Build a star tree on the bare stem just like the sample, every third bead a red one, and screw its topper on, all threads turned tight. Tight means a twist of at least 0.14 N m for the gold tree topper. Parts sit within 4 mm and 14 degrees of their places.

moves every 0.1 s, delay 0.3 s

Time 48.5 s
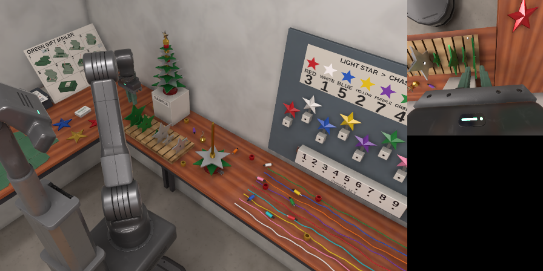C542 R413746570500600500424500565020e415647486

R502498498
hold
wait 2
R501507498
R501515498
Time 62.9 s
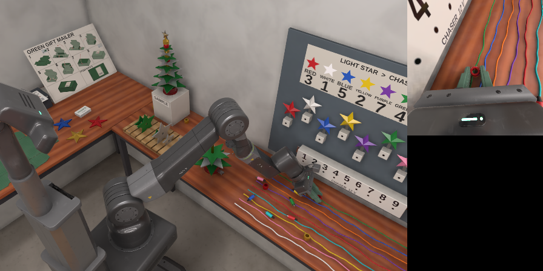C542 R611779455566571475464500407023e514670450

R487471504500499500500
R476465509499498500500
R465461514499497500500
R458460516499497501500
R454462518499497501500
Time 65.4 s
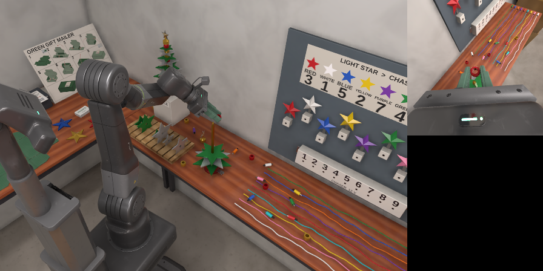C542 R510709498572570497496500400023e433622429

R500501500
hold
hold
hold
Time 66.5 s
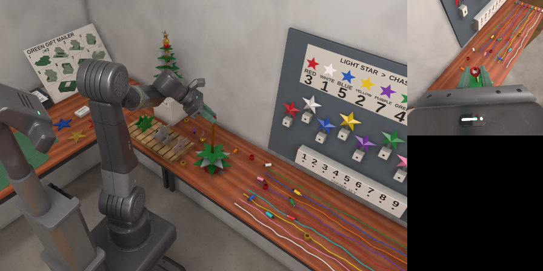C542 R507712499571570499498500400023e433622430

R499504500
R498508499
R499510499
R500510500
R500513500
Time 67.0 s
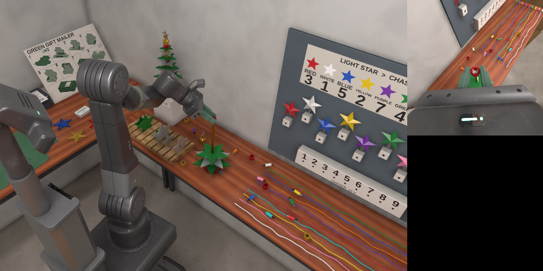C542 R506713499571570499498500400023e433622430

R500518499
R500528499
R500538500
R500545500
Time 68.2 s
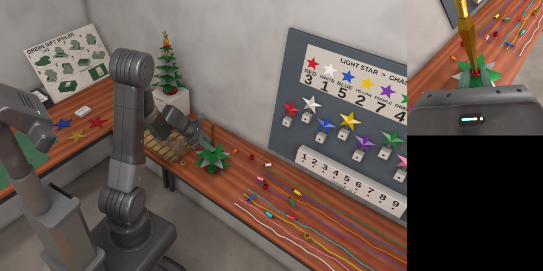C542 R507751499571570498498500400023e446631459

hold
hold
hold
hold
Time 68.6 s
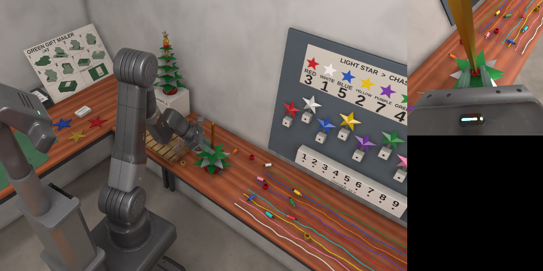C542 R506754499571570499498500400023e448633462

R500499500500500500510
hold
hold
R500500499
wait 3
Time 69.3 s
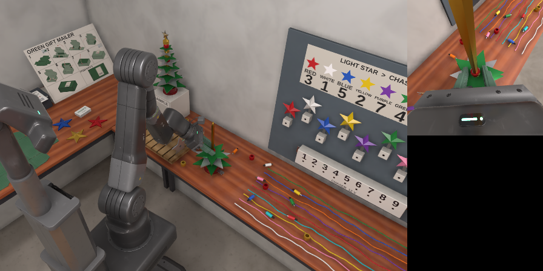C542 R506754499571570499498500400033e448633462

R493493499
R485486500500499501500
R475480506500495501500
R467479513499490501500
R458483525499484503500
R452489536499478504487
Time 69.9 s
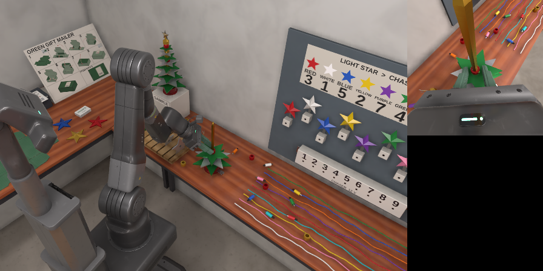C542 R504752499571571499499500400033e445631460

R449492543499476505500
R448494545499475505500
R447495546499475505500
R448497546499475505500
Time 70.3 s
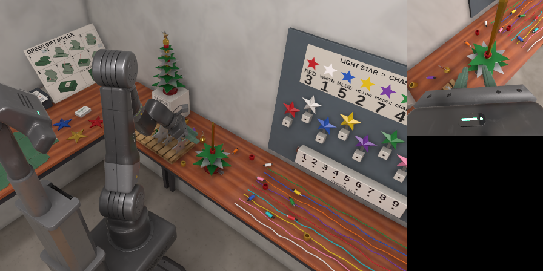C542 R487745510567573514521499402033e435627452

R452500542499476505500
R458504536499478504500
R469509526498482503500
R481513516498488502500
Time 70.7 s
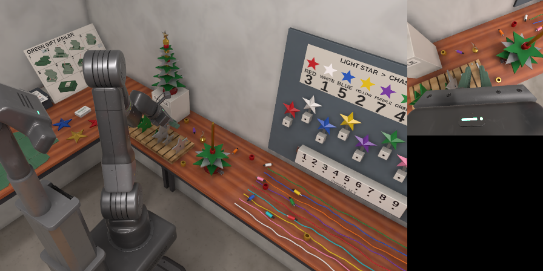C542 R464743529553578534555499416020e429627452

R491512507500494501500
R497509502
R500504499500499501500
R501501499
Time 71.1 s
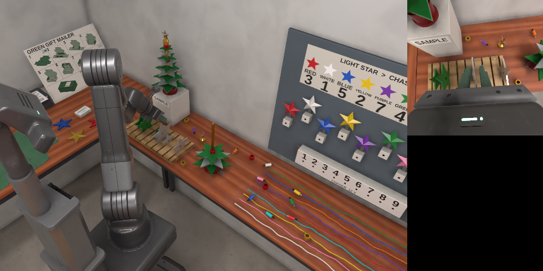C542 R450746541540581543574500433020e426629457

hold
hold
R501507500
R501515500
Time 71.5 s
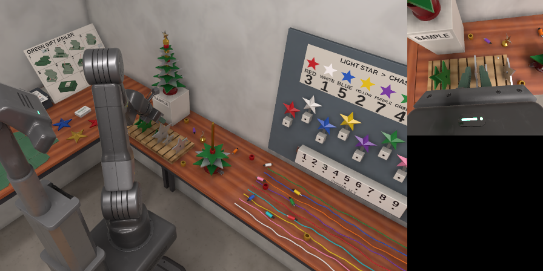C542 R450748541538581544576500435020e426630459

R501520499
R500518499500500499500
R500514499
R500508499
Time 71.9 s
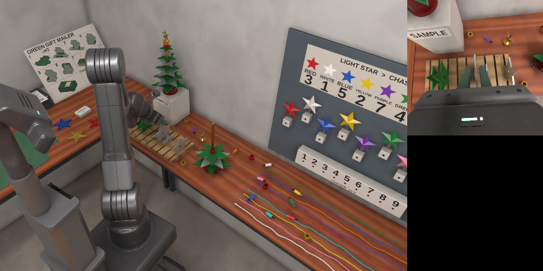C542 R450753542538581544576500435020e427631462

R501503499
hold
hold
R500499499501500500480
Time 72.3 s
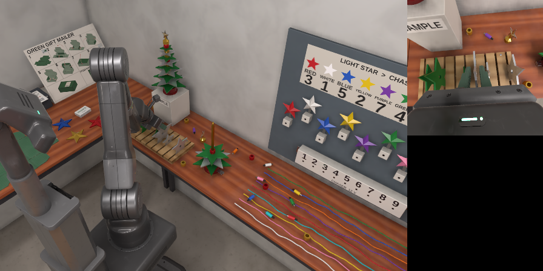C542 R450758541539581544576499434020e428634468

hold
hold
hold
hold
hold
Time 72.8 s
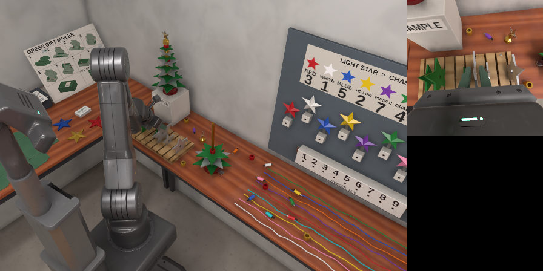C542 R450758541539580545576500434009e428634468

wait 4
R500491499
R500481498
R501471494499498496500
R503464490498497491500
R509458483496495484500
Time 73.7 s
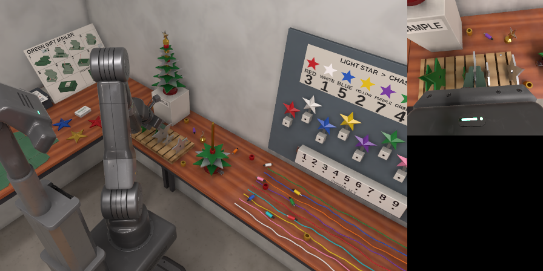C542 R450757542539581545576500434004e428633467

R516456476493493477500
R526456471490493471500
R534457469487493466500
R539459468484495464500
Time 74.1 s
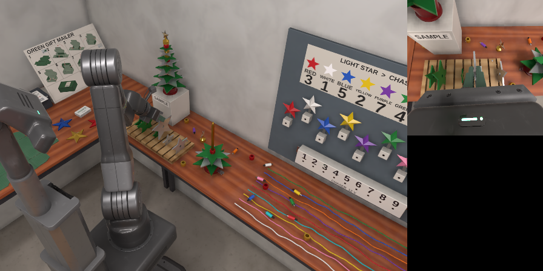C542 R451742538547577544578488439004e426628454

R541461468483497463500
R542463469481498463500
R541466470480500464500
R541472472480501467500
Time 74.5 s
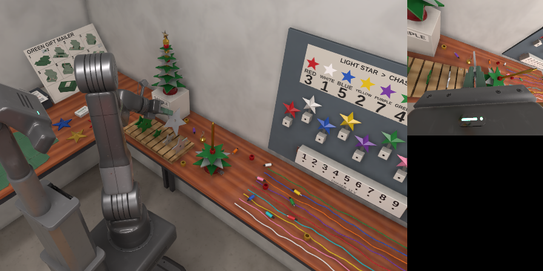C542 R464724525573556538568443453004e426624442

R541480474480502470500
R540491478482502476500
R536502484486501482500
R526510490490500489500
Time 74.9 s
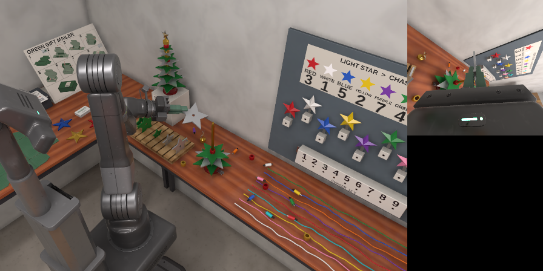C542 R482710512593522528529407476004e429624442

R516514494494500494500
R507512497
R503508499499500499500
R500503499
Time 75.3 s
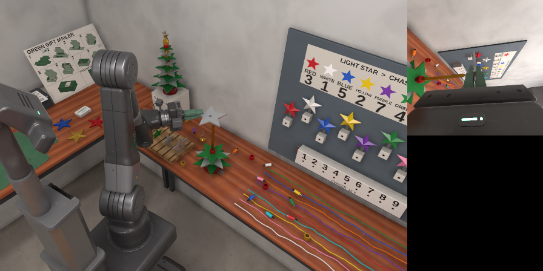C542 R496710505597502524502400498004e437627452

R500501499
hold
hold
hold
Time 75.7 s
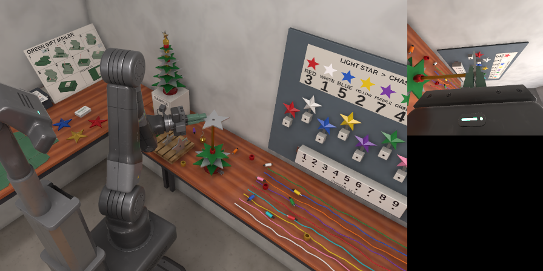C542 R498713504597500524500400500004e440629457

R499501499
R499503499500499501500
R499504500
R500505500
R500506500
R500506499
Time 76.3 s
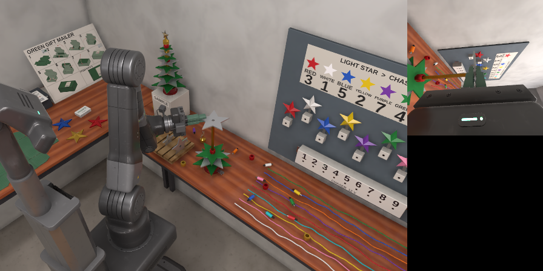C542 R498714504597500524500400500004e440630458

R500505499
R500505499
R500505499
R500504499
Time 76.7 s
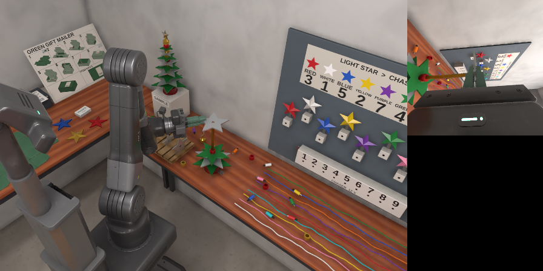C542 R498717504597501524501400500004e441631460

R500502500
hold
hold
hold
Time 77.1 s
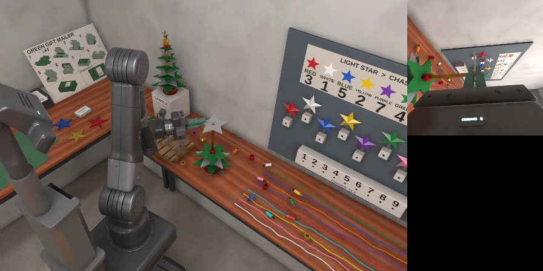C542 R498719504597501524501400500004e442632463

R500509499
R500520499
R500534500500501499500
R500544499
R500549499
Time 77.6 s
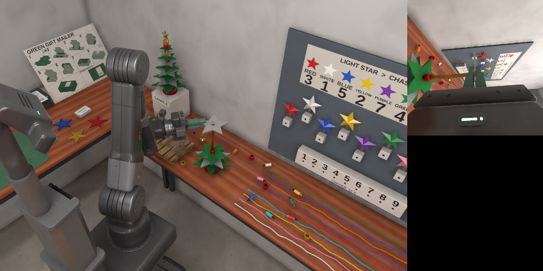C542 R498720504597501524501400500004e442633465

R500548499
R500539499
R499528499
R499517498
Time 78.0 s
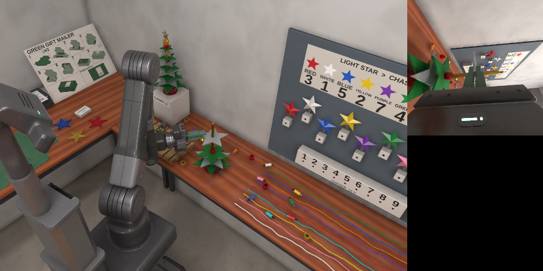C542 R498738504597500524500400500004e448648486

R500509499
R500504499
hold
R500499499501500500500
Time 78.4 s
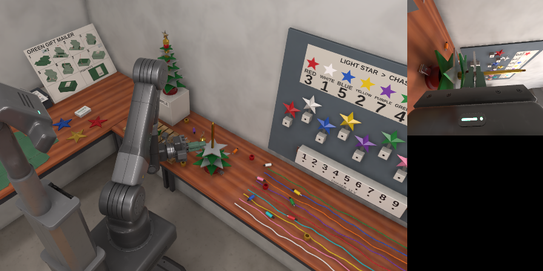C542 R498751504597500524500400500004e451662500

hold
hold
R499500499500500500510
R499500499500500500509
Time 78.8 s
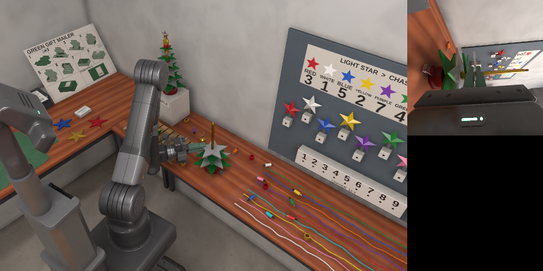C542 R498752504597500523500400500004e451663500

R500499499
hold
hold
hold
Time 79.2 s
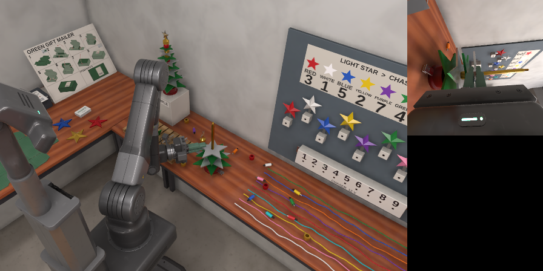C542 R498752504597500523500400499004e451663500

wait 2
R491500497
R482500495
R471498494501501500500
R464496495503502501500
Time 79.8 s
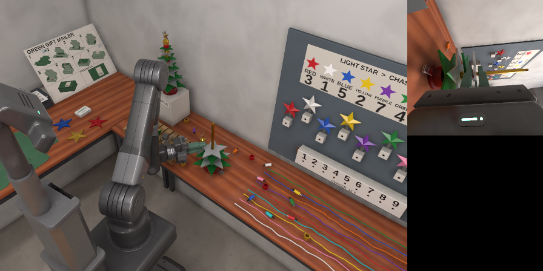C542 R498752504597500523500400499013e451663500

R461492506511504505500
R462488518519506508500
R462485529523508511500
R461486537525509513500
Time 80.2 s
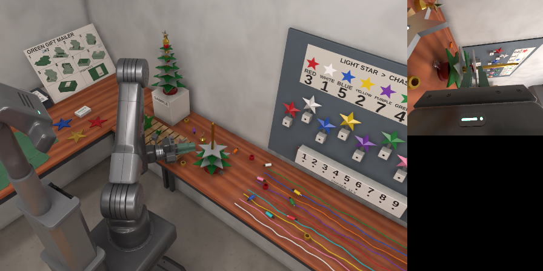C542 R485751503598500522501400496013e435662503

R461489543525509513500
R462492546523509513508
R464495548522508513500
R466498549521508513527
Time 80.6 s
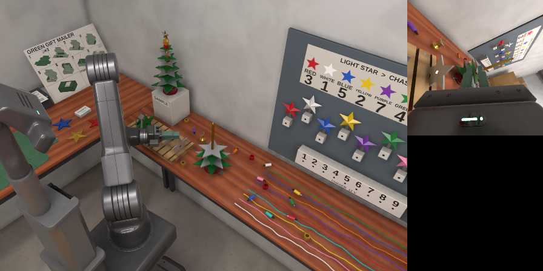C542 R468746517599511512515409461013e414652492

R467501550520508512500
R467503551519508512500
R467506551518508512500
R468509551518509513500
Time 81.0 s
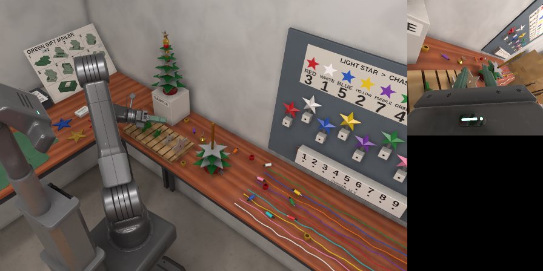C542 R453744538596527505523430432040e406651488

R469512551517509513500
R471514552516509513500
R473517552516510514500
R477520553517511514500
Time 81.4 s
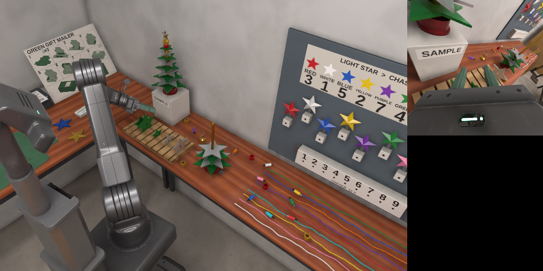C542 R438748560590543502523456413040e401658494

R485523554516512514500
R495526553515513513500
R509527545513512510500
R519526534509511506500
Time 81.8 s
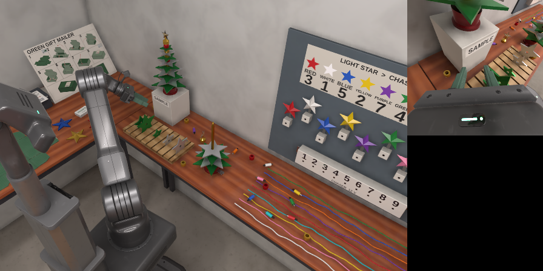C542 R427756583580560500514481403040e397673504

R520522521506508504500
R514520510503505502500
R507512504
R503508501
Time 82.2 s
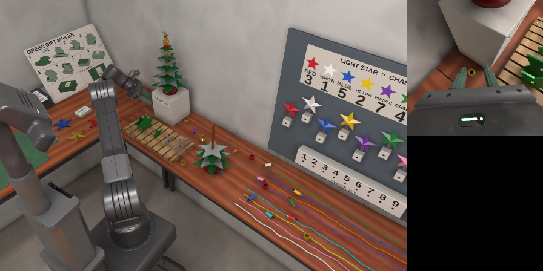C542 R431767601571570497498498400040e400695516

R502503499
hold
hold
hold
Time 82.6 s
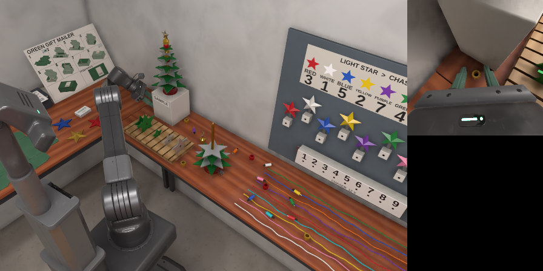C542 R433772604571571496495500400040e403703519

R500504499
R500510498
R500512498
R500510499
R500507499
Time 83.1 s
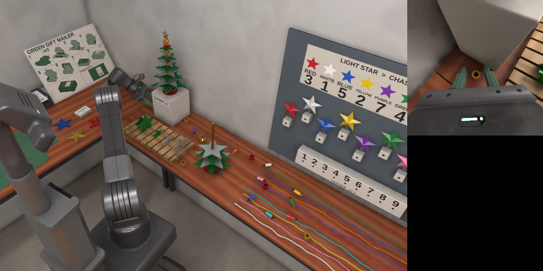C542 R434773603571571496495500400040e403703519

R500505499
R500501498501500500500
hold
hold
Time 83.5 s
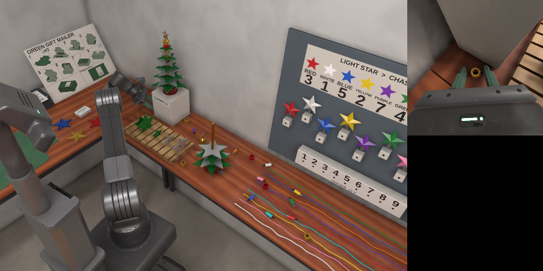C542 R433778603571571496495500400040e402706520

R501500499500500500460
hold
hold
hold
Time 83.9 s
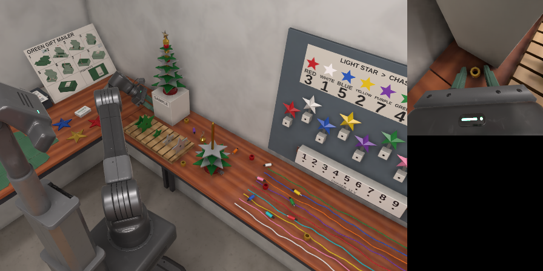C542 R433779603571571497495500400040e402705520

hold
hold
hold
hold
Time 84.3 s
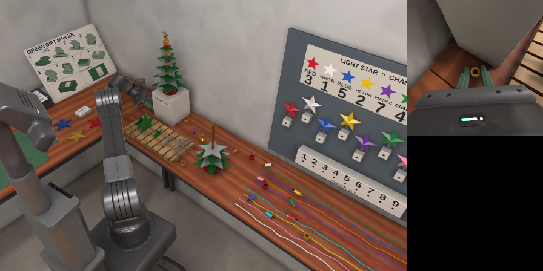C542 R434779603571571497495500400022e402706520

R500489498
R497479496500500501500
R489469488501500503500
R482463478502501505500
R481458465502502506500
R486458455501503506500
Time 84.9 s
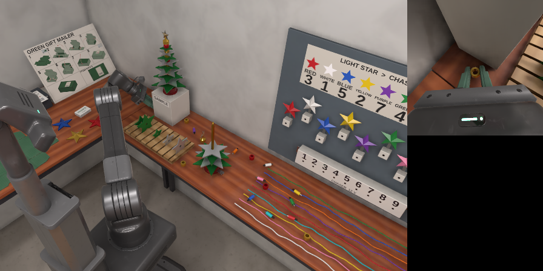C542 R433775603570571497495500400021e402703519

R500459449499505504500
R513462448498506503500
R525465449497507501500
R532466450497507499500
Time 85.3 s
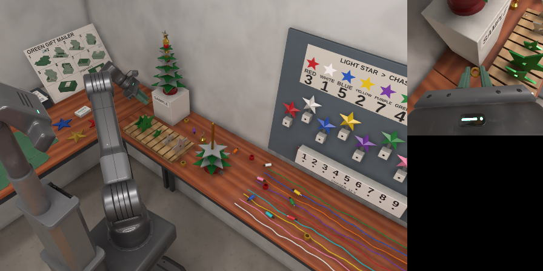C542 R426759590565576498493503400021e401677508

R538468452498507499500
R540469454498507499500
R543470455498507498500
R544471455498507498500
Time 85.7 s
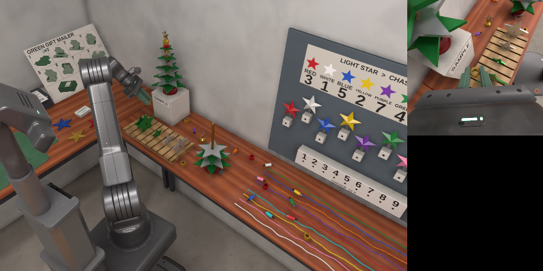C542 R435744568563577490484500401021e407656494

R545471456499507498500
R545472456499507498500
R545473456499506498500
R546474457499506498500
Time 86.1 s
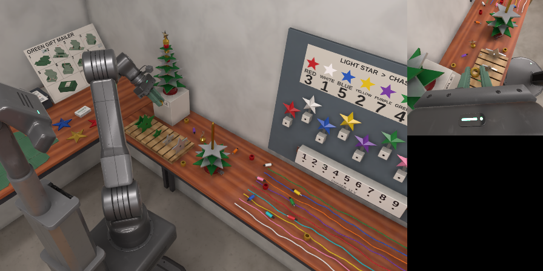C542 R452731549563576482475498403021e417642480

R547474457500507498500
R547476457500507498500
R547477456500507497500
R547479456499507497500
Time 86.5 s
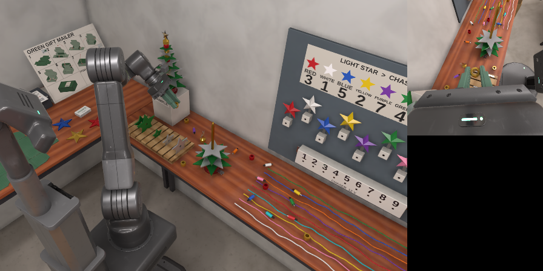C542 R471720531563574476466498406021e427632465

R546484457499507498500
R544491460499507498500
R534499468500506498500
R523504479500504498500
